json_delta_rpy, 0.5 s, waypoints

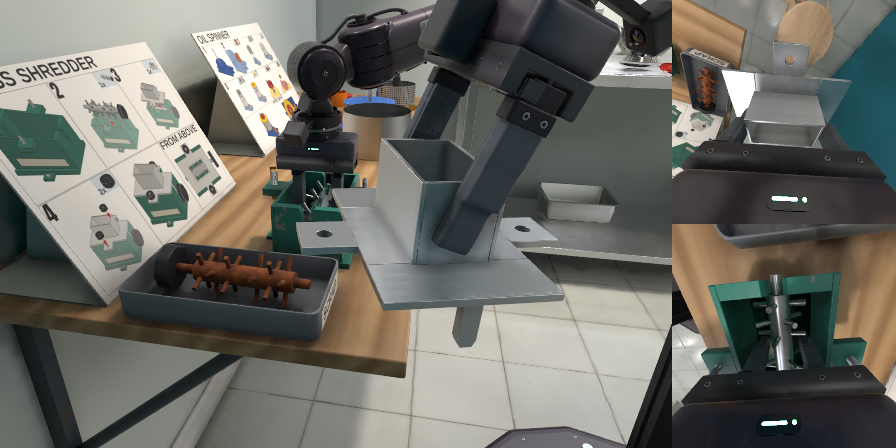R 501 -160 47, -1 0 -100, 96 -27 -1, 42. L 448 233 234, 39 3 -92, -9 100 0, 86. Base. Camera 529 514 351, -7 -90 -43, -100 8 1

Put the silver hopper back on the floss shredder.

{"right": {"position": {"x": -1.2, "y": -0.1, "z": 71.0}, "rotation": {"roll": 0.7, "pitch": -3.8, "yaw": 0.0}}, "left": {"position": {"x": -0.1, "y": -0.1, "z": 0.9}, "grip": 0.67}, "base": {"forward": 0.2, "left": 0.0, "turn_left": 0.0}}
